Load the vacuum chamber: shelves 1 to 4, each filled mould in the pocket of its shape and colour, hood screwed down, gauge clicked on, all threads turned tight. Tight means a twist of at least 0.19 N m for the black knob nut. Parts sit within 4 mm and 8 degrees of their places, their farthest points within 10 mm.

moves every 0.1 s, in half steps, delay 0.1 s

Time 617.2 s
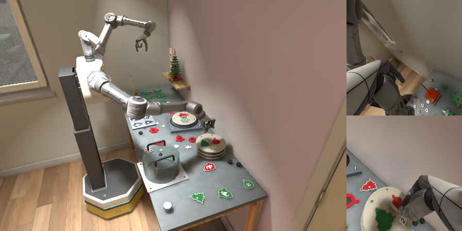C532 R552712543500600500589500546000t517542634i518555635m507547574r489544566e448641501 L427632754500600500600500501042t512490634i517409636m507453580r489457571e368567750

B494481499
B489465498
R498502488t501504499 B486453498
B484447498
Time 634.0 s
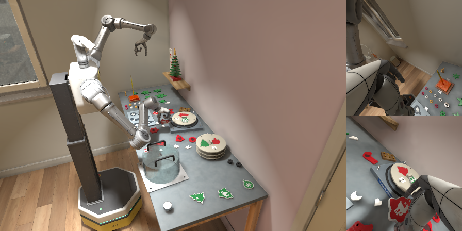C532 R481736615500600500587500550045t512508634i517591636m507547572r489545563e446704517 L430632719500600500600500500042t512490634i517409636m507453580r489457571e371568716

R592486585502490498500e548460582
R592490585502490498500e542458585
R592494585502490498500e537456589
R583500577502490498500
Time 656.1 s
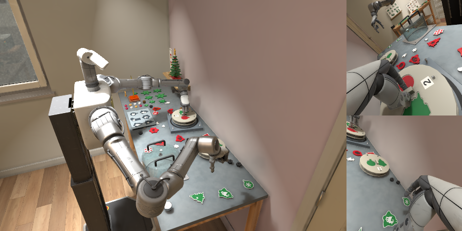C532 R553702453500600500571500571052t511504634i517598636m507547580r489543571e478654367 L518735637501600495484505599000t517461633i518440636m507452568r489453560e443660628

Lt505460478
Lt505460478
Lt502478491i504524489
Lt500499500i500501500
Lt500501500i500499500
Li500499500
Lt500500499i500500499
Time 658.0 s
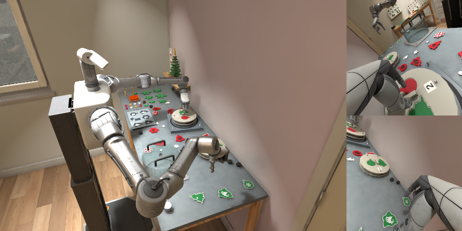C532 R553702453500600500571500571052t511504634i517598636m507547580r489543571e478654367 L518728637501600495484505599015t515472634i516426635m507453579r489457571e440658631

L496498497
hold
hold
L496484499504498501500e499488504
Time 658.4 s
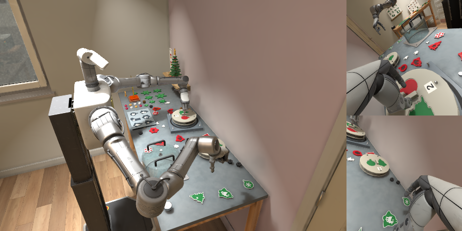C532 R553702453500600500571500571052t511504634i517598636m507547580r489543571e478654367 L518728637501600495484505599015t515472634i516426635m507453580r489457571e440658632

L492472501508494501500e483478520
L478472513506476501500
L460486522504454501500t500502500i500499500
L444500536500434500500t499505500i500495500
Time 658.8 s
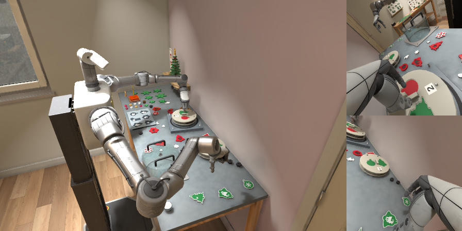C532 R553702453500600500571500571052t511504634i517598636m507547580r489543571e478654367 L517725638500600499477501597015t515472634i516426635m507453580r489457571e434655636

L435508541498424498500t499508500i500492500
L431512544498420498500t498510500i500490500e372480545
L433510544500418498500t498511500i500489500e381466536
L434510545500418500500t498511499i500489500e395458526
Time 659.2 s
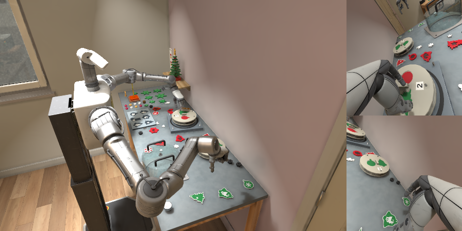C532 R553702454500600500571500571052t511504634i517598636m507547580r489543571e478654367 L505726646500600500434500575027t514479634i516419635m507453580r489457571e409652648

L433512542500418500500e406456518
L433514544500418498500e415460511
L433518540498420498500t500502500e417492503
L433524538498420498500e416528495
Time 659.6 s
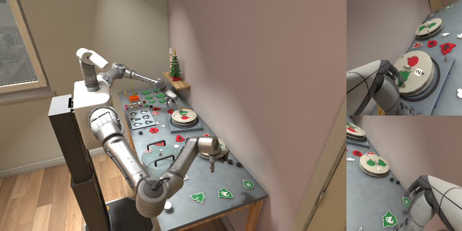C532 R553702453500600500571500571052t511504634i517598636m507547580r489543571e478654367 L490729656499600500402499520043t512490634i516408635m507453580r489457571e384643652

L435526541500420498500e421552488
L435530543502420498500
L434534545502420498500
L434534545502418498500
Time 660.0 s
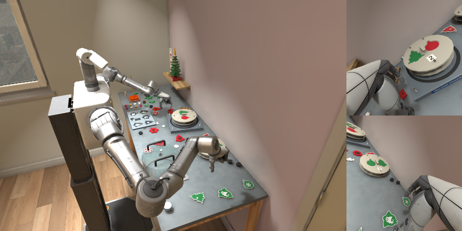C532 R553702453500600500571500571052t511504634i517598636m507547580r489543571e478654367 L479734663500600499404499471044t512491634i516408635m507453580r489457571e373650650

L434532545502418500500
L433534544502418500500
L433534544502420500500
L437530541502424502500e496548483
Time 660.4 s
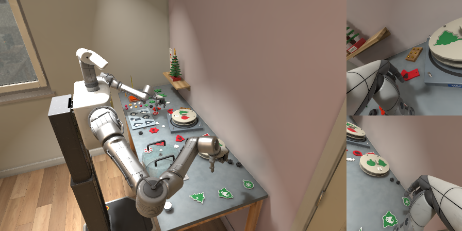C532 R553702453500600500571500571052t511504634i517598636m507547580r489543571e478654367 L464741673501600499440500420044t512491634i516408635m507453580r489457571e363664645

L446526536502434502500e506536489
L460520526502450502500
L473512516502468502500
L484504510502484502500
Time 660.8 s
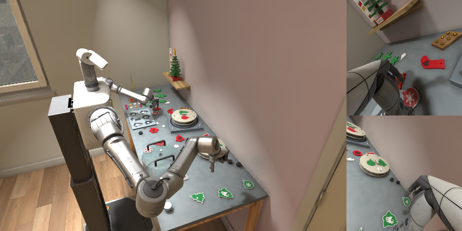C532 R553702454500600500571500571052t511504634i517598636m507547580r489543571e478654367 L455746679501600499477499403044t512491634i516408635m507453580r489457571e363669643

hold
hold
hold
hold
hold
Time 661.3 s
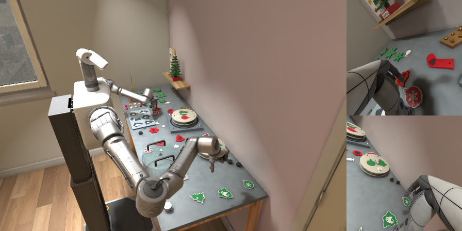C532 R553702453500600500571500571052t511504634i517598636m507547580r489543571e478654367 L454747680500600500481500402044t512491634i516408635m507453580r489457571e364670643

L500500500
hold
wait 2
L500510500500498500500
L500524500502494500500
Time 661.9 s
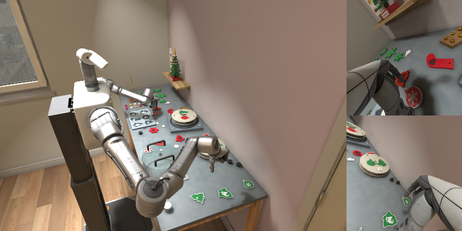C532 R553702454500600500571500571052t511504634i517598636m507547580r489543571e478654367 L454747681500600500481500402044t512491634i516408635m507453580r489457571e364670643

L502534500504494499500
L500534500504494499500i500502500
L500532500t501496500i500505500
L498524498i500505500
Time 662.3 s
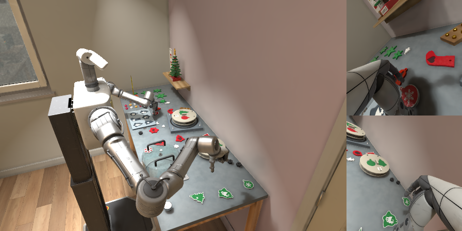C532 R553702454500600500571500571052t511504634i517598636m507547580r489543571e478654367 L455754681501600501485502401044t512491634i516409635m507453580r489457571e366677640

L498512498500500500500i500505500
Lt500497500i500505500
Lt500497500i500505500
Lt500501500i500501500
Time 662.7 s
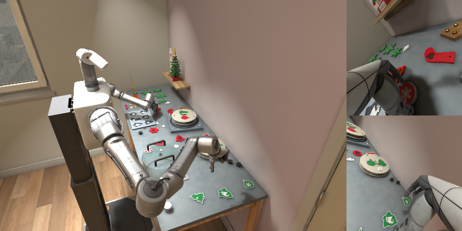C532 R553702454500600500571500571052t511504634i517598636m507547580r489543571e478654367 L455757681500600501485501401037t512487634i516414635m507453580r489457571e367678640

Lt500497500i501504500m500500499r500500499
Lt500495500i501505500m500500496r500500497
Lt500494500
Lt500494500i500505499m500500496r500500497
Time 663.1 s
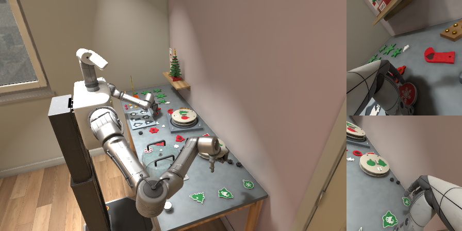C532 R553702453500600500571500571052t511504634i517598636m507547580r489543571e478654367 L455756681500600501485501401037t512487634i517416636m507453578r489456569e367678640

Lt500494500m500500497r500500497
Lt500494500m500500497r500500497
Lt500494500i500505500m500500497r500499497
hold
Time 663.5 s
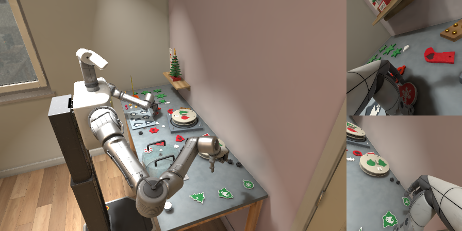C532 R553702453500600500571500571052t511504634i517598636m507547580r489543571e478654367 L455756681500600501485501401036t512487634i516416635m507453574r489456565e367678640

L498498500
L498486500
L500472500
L507452495500506500500
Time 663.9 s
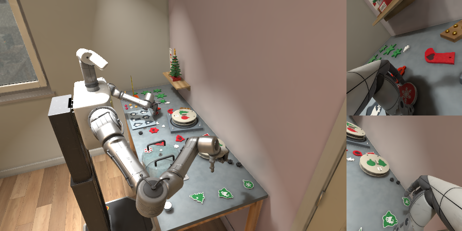C532 R553702454500600500571500571052t511504634i517598636m507547580r489543571e478654367 L455755681501600501485501401036t512487634i516415636m507453572r489455564e366677640

L517438484498518502500e499456520
L542432462498540502500e505448523
L568432442498562500500e513450522
L584434428498574500500e521456519
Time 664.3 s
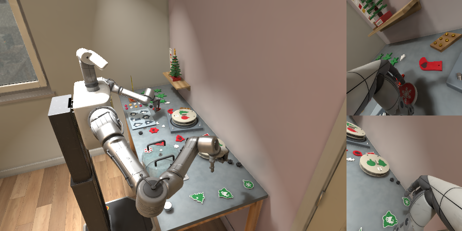C532 R553702453500600500571500571052t511504634i517598636m507547580r489543571e478654367 L463742674500600500461500408036t512486634i516415636m507453572r489455564e366667645

L586434426500578500500e527454520
L586438426500578500500
L586446426498578500500
L586460426498578500500
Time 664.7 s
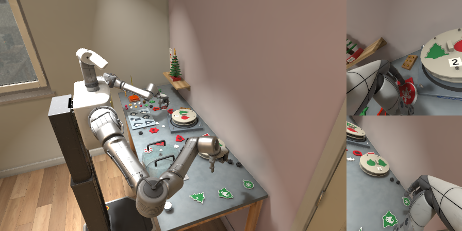C532 R553702453500600500571500571052t511504634i517598636m507547580r489543571e478654367 L478731661499600501423500436036t512486634i516415636m507453572r489455564e371660647

L588476427498580498500
L588486427498580498500
L588490427498578498500
L586494426498578500500
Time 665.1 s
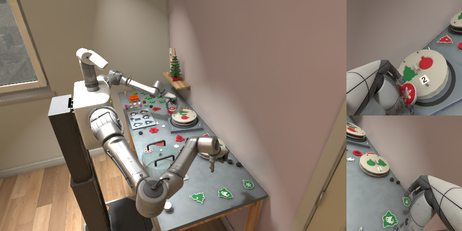C532 R553702454500600500571500571052t511504634i517598636m507547580r489543571e478654367 L498727645499600501400500493036t512486634i516415636m507453572r489455564e387655650

L586498428498576500500
L581500434498572500500
L570504440498562498500
L549506455498546498500
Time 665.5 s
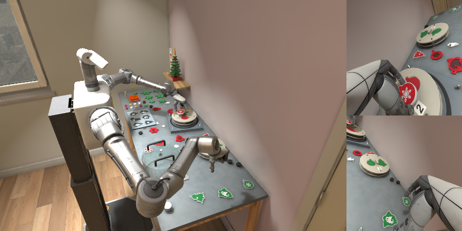C532 R553702453500600500571500571052t511504634i517598636m507547580r489543571e478654367 L513727633499600500407499537036t512486634i516415636m507453572r489455564e403654648

L529506472500528500500
L510502487500512500500
hold
hold
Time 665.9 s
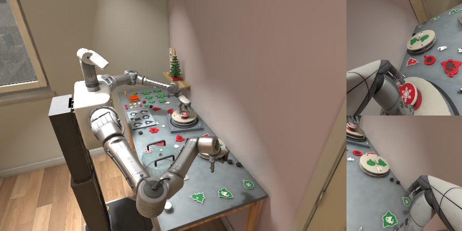C532 R553702453500600500571500571052t511504634i517598636m507547580r489543571e478654367 L519728627500600500415500553036t512486634i516415636m507453572r489455564e414656645

hold
hold
hold
L500506500
L500514500
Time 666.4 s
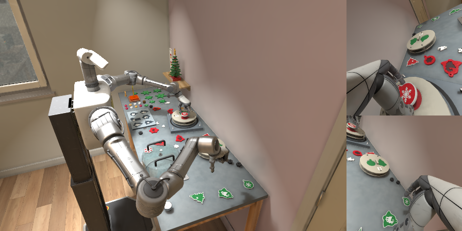C532 R553702453500600500571500571052t511504634i517598636m507547580r489543571e478654367 L519729627500600500415500553036t512486634i516415636m507453572r489455564e414656645

L498520502
L498522502t500495499i501506499
L498520502t500495499
L498514500t500496500i501504500
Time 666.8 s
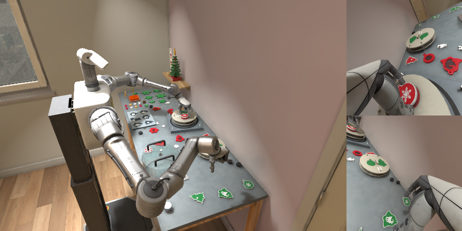C532 R553702453500600500571500571052t511504634i517598636m507547580r489543571e478654367 L519733628500600500415500553036t512487634i516416635m507453572r489455564e415658644

L498508500t500498500i500501500
Lt500500501i499499500
L498500500i499499500
Lt500501500i500499500
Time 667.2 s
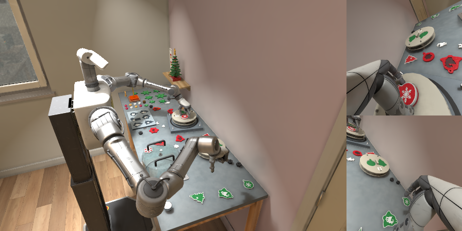C532 R553702453500600500571500571052t511504634i517598636m507547580r489543571e478654367 L519735628500600500415500553038t512488634i516415635m507453572r489455564e415660644

Li500499500
Lt499503500i500497500
Lt500503500i500494500m500500503r500501503
Lt500501500i500495500m500500505r500501505
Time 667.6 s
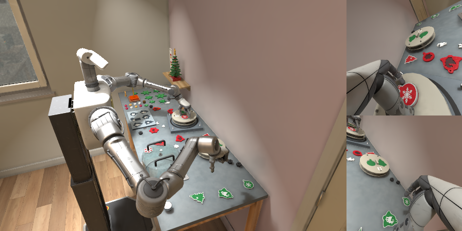C532 R553702453500600500571500571052t511504634i517598636m507547580r489543571e478654367 L519735628500600500415500553041t512490634i516412636m507453572r489455564e415660644

L496496499m500500506r500501505
L496484499m500500505r500500504
L498468500
L498438500
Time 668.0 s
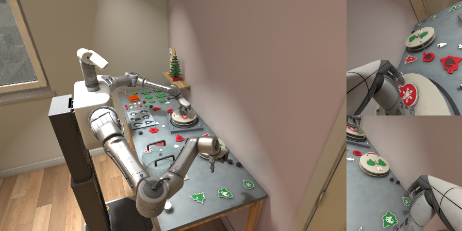C532 R553702453500600500571500571052t511504634i517598636m507547580r489543571e478654367 L519732628500600500415500553043t512490634i516408635m507453579r489457570e414658644

L498410500r500500501e496450514
L498384500
L498374498
L498378498
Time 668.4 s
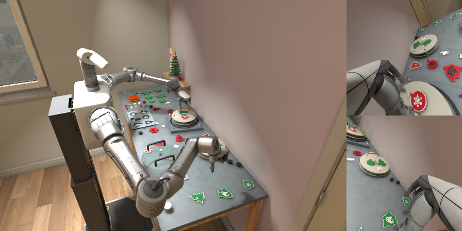C532 R553702453500600500571500571052t511504634i517598636m507547580r489543571e478654367 L519714628500600500415500553043t512490634i516408635m507453580r489457571e413650647

L498394498
L498420500
L498450500
L498478500
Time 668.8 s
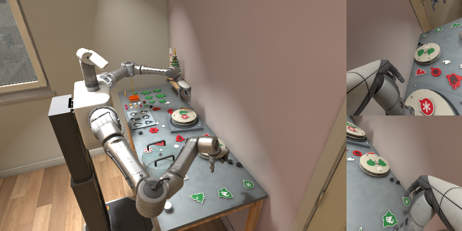C532 R553702453500600500571500571052t511504634i517598636m507547580r489543571e478654367 L519695628500600500415500553043t512490634i516408635m507453580r489457571e411640649

L498492500
hold
hold
B500497500
B498488500
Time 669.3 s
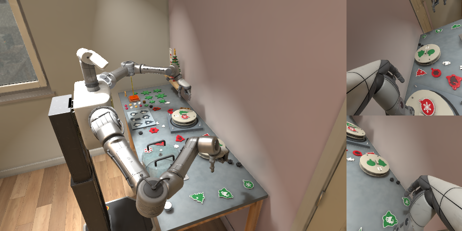C532 R553702453500600500571500571052t511504634i517598636m507547580r489543571e478654367 L519694628500600500415500553043t512490634i516408635m507453580r489457571e412639649

B496475499
B493462499
B492451499
B490442499
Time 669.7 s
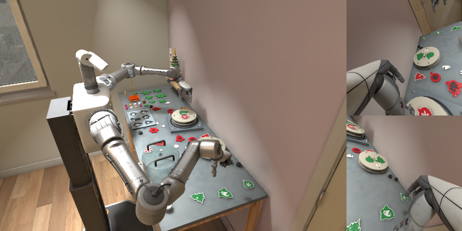C532 R555702440500600500571500570052t511504634i517598636m507547580r489543571e480653353 L522694614500600499415500553043t512490634i516408635m507453580r489457571e414639635

B489436498
B489434498
B490435498
B490439499
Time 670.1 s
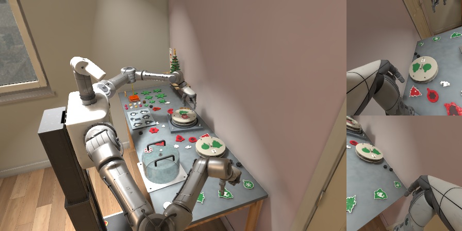C532 R560702412500600500571500570052t511504634i517598636m507547580r489543571e485654326 L528693586500600500415500553043t512490634i516408635m507453580r489457571e420639608

B491446499
B492455499
B494467499
B496480499
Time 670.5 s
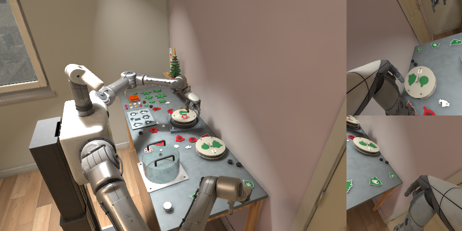C532 R563703393500600501572499570052t511504634i517598636m507547580r489543571e487654310 L531693567500600500415500553043t512490634i516408635m507453580r489457571e423639592

hold
hold
hold
hold
